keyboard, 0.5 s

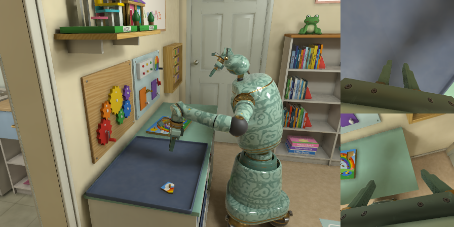R 334 388 1992, -54 83 14, 25 0 97, 110. L -2 604 1133, -19 98 -1, -5 0 100, 26. Base. Camera 686, 0 34 94, 100 1 0

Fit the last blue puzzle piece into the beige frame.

L> d4 s121 e8 j2
